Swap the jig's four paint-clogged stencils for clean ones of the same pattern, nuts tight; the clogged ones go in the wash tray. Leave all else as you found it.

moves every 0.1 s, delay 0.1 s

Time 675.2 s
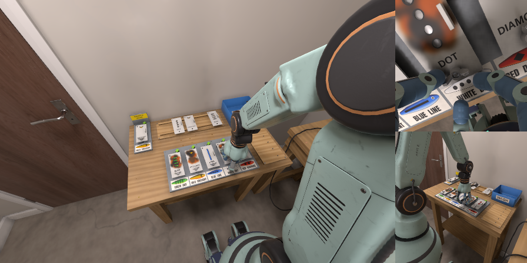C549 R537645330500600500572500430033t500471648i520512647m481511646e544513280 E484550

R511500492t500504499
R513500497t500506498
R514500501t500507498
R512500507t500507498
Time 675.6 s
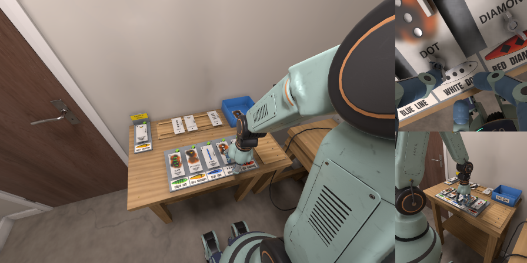C549 R542646327500600500572500430032t500472648i520512647m481511646e545512278 E484550

R510500514t500507498
R505500516t500505498
R499500515
R493500513
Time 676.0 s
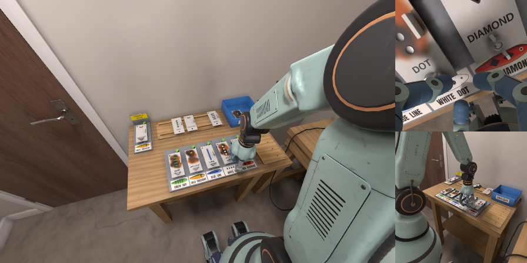C549 R545645332500600499572500430026t500482645i520512647m481511646e546513281 E484550

R489500510t500496501
R487500505t500494502
R486500500t500493503
R487500494t500491504
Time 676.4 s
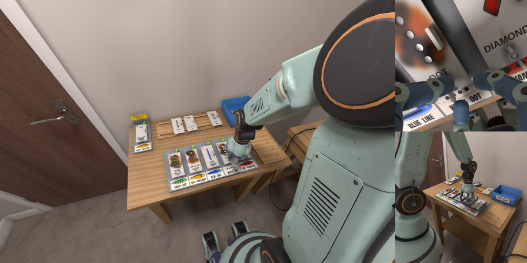C549 R540645335500600500572500430025t500483644i520512647m481511646e545514283 E484550

R490500490t500492503
R495500487t500494502
R500500486
R506500487t500501500
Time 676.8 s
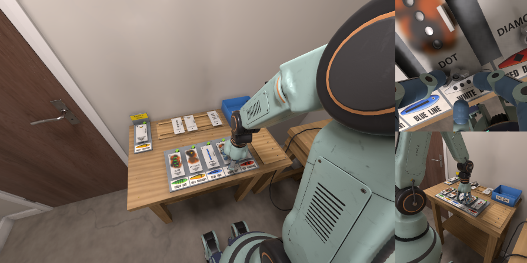C549 R537645330500600500572500430032t500472648i520512647m481511646e544513280 E484550

R510500491t500503499
R513500496t500505498
R514500501t500507498
R512500507t500507498
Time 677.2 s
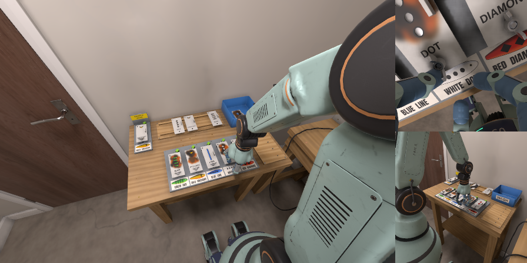C549 R542645327500600500572500430032t500472648i520512647m481511646e545512278 E484550

R511500513t500507498
R506500515t500505498
R500500515
R494500514t500499501
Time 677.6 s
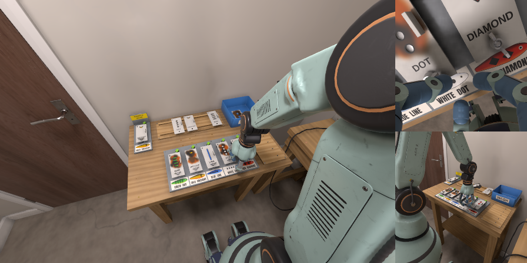C549 R545645332500600499572500430026t500482645i520512647m481511646e546513280 E484550

R489500511t500497502
R487500506t500495503
R486500500t500492503
R487500495t500491503
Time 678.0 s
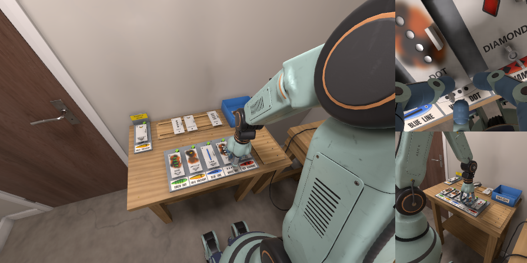C549 R540645335500600500572500430025t500484645i520512647m481511646e545514282 E484550

R489501490t500490503
R494501487t500492502
R500500486
R505500488t500501500
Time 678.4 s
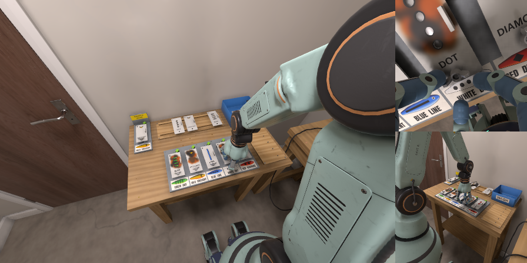C549 R537645331500600500572500430033t500472648i520512647m481511646e544513280 E484550

R509500491
R513500495t500505499
R514499500t500507498
R513500506t500508498
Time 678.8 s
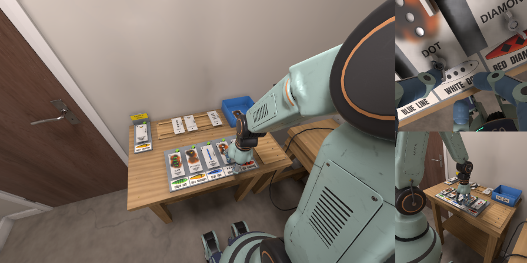C549 R542645327500600500572500430033t500472648i520512647m481511646e545512278 E484550

R511500512t500508498
R506500515t500506498
R500500516
R494500514t500498500
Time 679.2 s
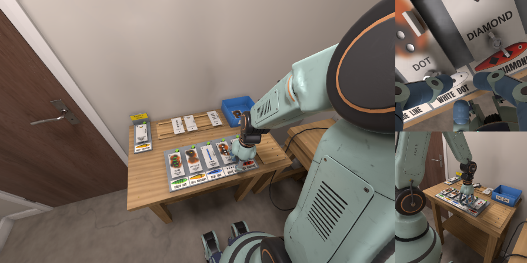C549 R545645332500600500572500430026t500482645i520512647m481511646e546512280 E484550

R490500510t500496501
R487500506t500494502
R486501501t500492503
R487501495t500491503
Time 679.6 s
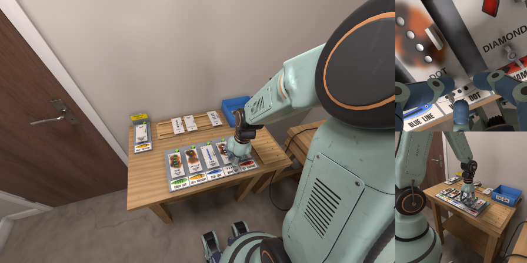C549 R540645335500600500572500430025t500483644i520512647m481511646e545514282 E484550

R489501492t500492503
R493502498
R497504506
R499504507t500501500
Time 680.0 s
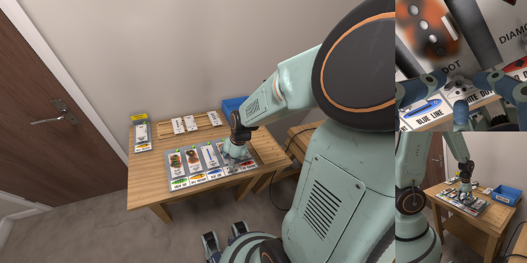C549 R537645334500600500572500430031t500474648i520512647m481511646e544513282 E484550

Rt500503499
Rt500503499
R500500500
R500500500500498500500t500506499i496497500m504498500
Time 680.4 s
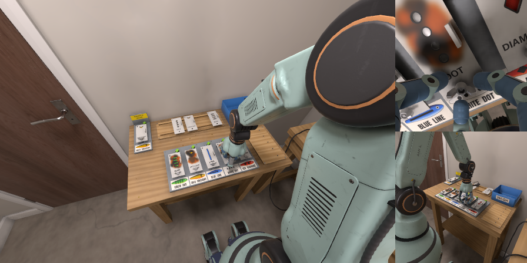C549 R537646335500600500572500430030t500476647i520512647m481511646e544514284 E484550

R500499501500488500500
R500499501500480500500t500505500i495497500m504498500
R500500500500483500500t500504500i495497500m504497500
R500500500500491500500t500504500i495497500m504497500
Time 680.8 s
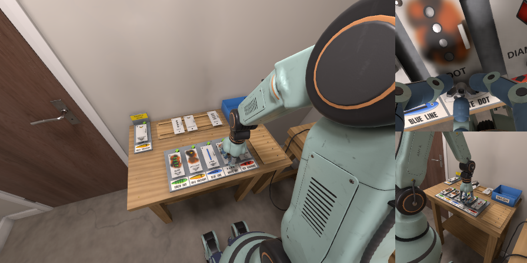C549 R537646335500600500584500445020t500482646i516509647m484509647e544514284 E484550

R500500500500496500500t500499500i495497500m504497500
R501500500500496500500t500499500i495497500m505498500
R501500499500493500500i495497500m505498500
R500500499500487500500t500502499i498499499m502499499
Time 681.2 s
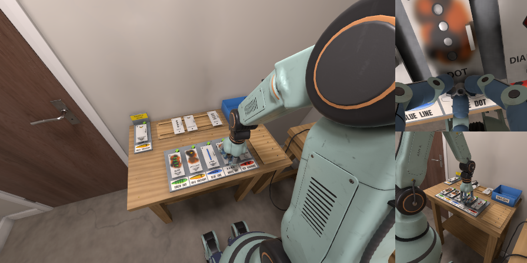C549 R537646335500600500588500453013t500482647i511506647m488506647e544514284 E484550

R500500500500470500500t500507497i494497496m506497496
R500500500500453500500t500510496i490495493m509495494
R500500500500446500500
R500500499500447500500m509495495
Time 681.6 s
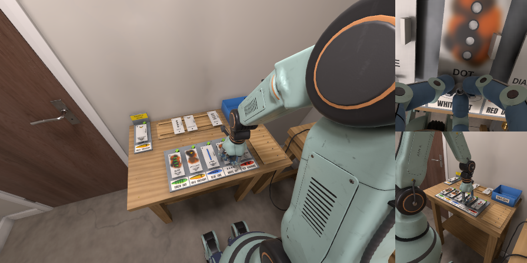C549 R537646335500600500600500503009t500485646i510504646m489506646e544514284 E484550

R500500499500466500500t500506497i489496494m511494494
R500500499500485500500t500507497i487496493m512493493
R500499499i487495492m513493492
R500498499
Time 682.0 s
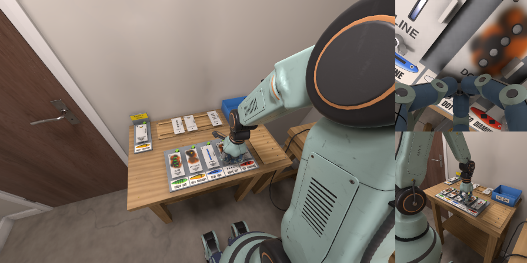C549 R537646335500600500590500545007t500487645i510503646m490506646e544514283 E484550

R500496499
R500494500
R500492500i487497494
R500492500i488497494m512492492
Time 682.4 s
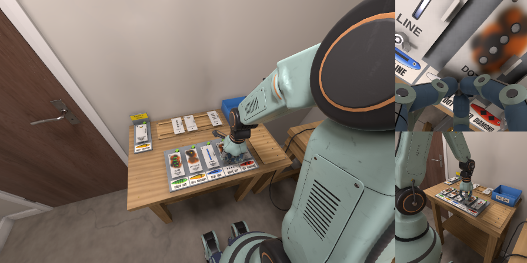C549 R537644335500600500590500544006t500487645i509502645m490506646e544514282 E484550

R500493500
R500494501
hold
R500499500
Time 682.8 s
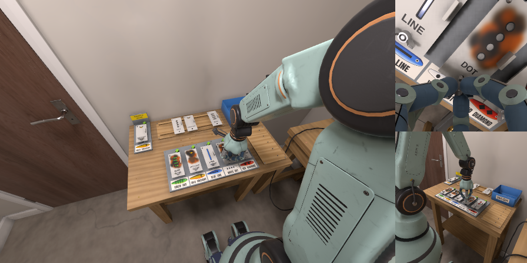C549 R537641336500600500590500544006t500487645i509503645m490506646e544513280 E484550

hold
hold
R503493501
R509486504500498500500
R523487510500490500500
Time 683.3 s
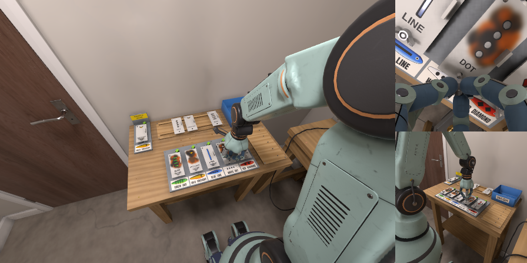C549 R538639336500600500590500544006t500487645i509503645m490506646e545512279 E484550

R538493517500480500500
R549498523500466500500t500507496i488498494m512491492
R555499526500453500500
R557500527500447499500
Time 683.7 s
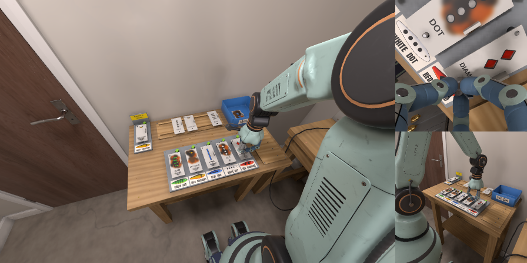C549 R555636344499600500566500575006t500487645i509503645m490506646e548513281 E484550

R556503526500445499500
R551512523500445499500
R543522520500447499500
R525530512501455499500
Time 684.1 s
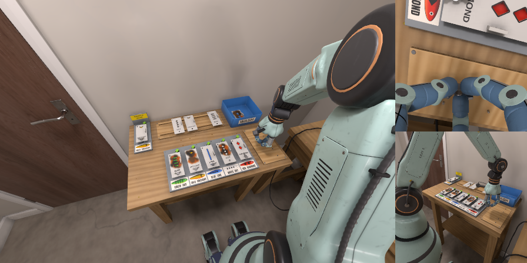C549 R578639354499600500491500600006t500487645i508503645m489506646e556518292 E484550

R509532504501467499500
R501525500500482499500
R499516500
R499508500t500504498i493500497m508494495
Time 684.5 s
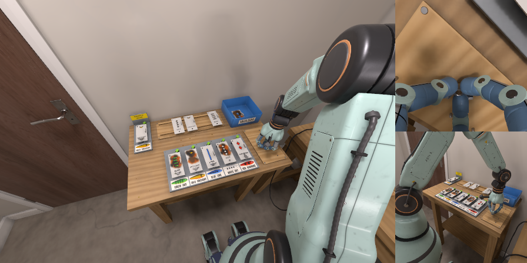C549 R582651356500600500453500588006t500487645i508503645m489505646e561525301 E484550

R500503500501500500500
hold
Ri492500497m509494495
Rt500504498i493499497m508495496
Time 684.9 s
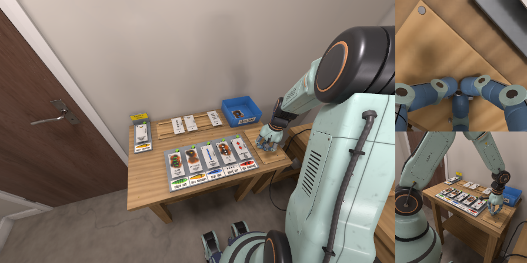C549 R582652357500600500452500588007t500487645i509503645m489506646e561525302 E484550

R500500500t500501499i498500499m503498499
R500499500t500499500i501500500m499501500
Rt500497500i503502500m497502500
R500498501t500495500i504503500m496502499
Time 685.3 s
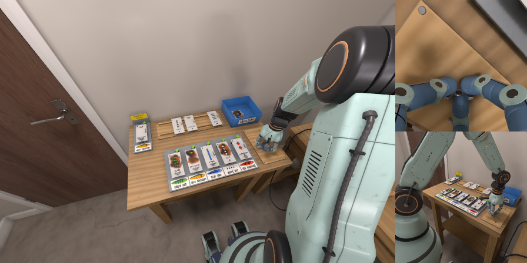C549 R582652356500600500452500588009t500486645i510503645m488507646e561525302 E484550

R500491500
R499481500500498500500i505504500m497502500
R493470499500492500500t500499501i505504501m497502501
R484463498500484500500t500499501
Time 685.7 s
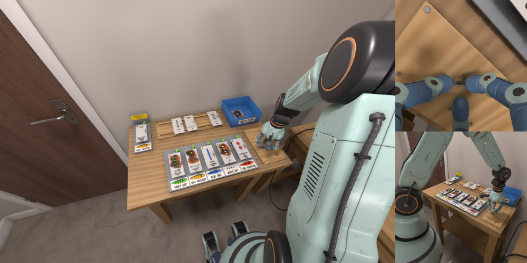C549 R582646356500600500450500587018t500481645i514507645m484508646e560523299 E484550

R465472495500471500500i503503501
R448486492499460500500t500499501
R439496490499455500500t500499501
R439499491500456500500
